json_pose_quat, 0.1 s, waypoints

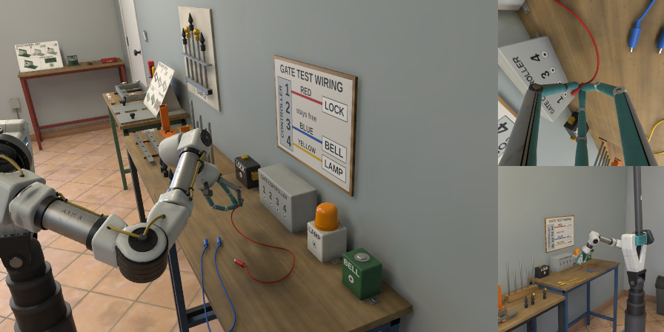R 637 -21 80, 57 20 -80, -68 66 -32, 4, tips 0 -12 198, 4 5 197, -4 6 197. Base. Camera 390 -1188 720, 23 89 -39, 96 -27 -7
{"arm": {"position": [0.637, -0.021, 0.080], "rotation": [0.316, -0.412, 0.854, -0.033], "gripper": 0.004, "thumb": [0.000, -0.012, 0.198], "index": [0.004, 0.005, 0.197], "middle": [-0.004, 0.006, 0.197]}, "base": [0.000, 0.000, 0.000]}

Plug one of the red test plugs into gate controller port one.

{"arm": {"position": [0.647, 0.014, 0.071], "rotation": [0.270, -0.295, 0.915, 0.054], "gripper": 0.032, "thumb": [0.000, 0.014, 0.187], "index": [-0.024, -0.014, 0.181], "middle": [0.023, -0.015, 0.180]}, "base": [0.000, 0.001, 0.000]}
